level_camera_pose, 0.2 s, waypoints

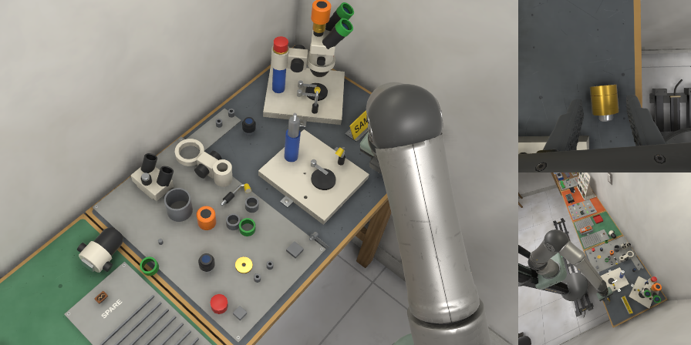R 308 1085 757, 21 94 27, 78 0 -63, 44. Base. Camera 1118, 1 83 56, 100 -1 0
R577771439521594527578500437044 B500500500

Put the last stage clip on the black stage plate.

R578775440521594527578500437044
